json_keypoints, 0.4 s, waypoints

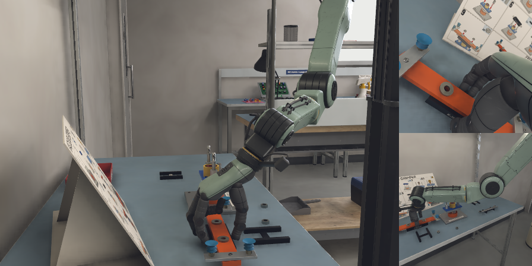R 455 559 24, 0 0 -100, 98 20 0, 52, tips 19 22 149, 31 92 150, 8 92 150, -13 48 79. Base. Camera 425 1383 389, 9 -98 -17, -100 -9 -1
{"arm": {"points": [454.7, 558.9, 144.2, 419.8, 551.9, 24.1, 490.0, 566.1, 24.2], "thumb": [19.4, 21.6, 148.9], "index": [31.1, 92.2, 149.9], "middle": [8.1, 92.5, 149.7], "ring": [-13.3, 48.3, 79.4]}, "base": [0.0, 0.0, 0.000]}

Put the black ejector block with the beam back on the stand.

{"arm": {"points": [454.3, 558.5, 139.7, 429.2, 553.7, 19.6, 480.3, 564.0, 19.8], "thumb": [19.8, 31.8, 147.1], "index": [30.2, 85.2, 149.5], "middle": [8.1, 85.8, 148.9], "ring": [-13.3, 48.4, 78.7]}}
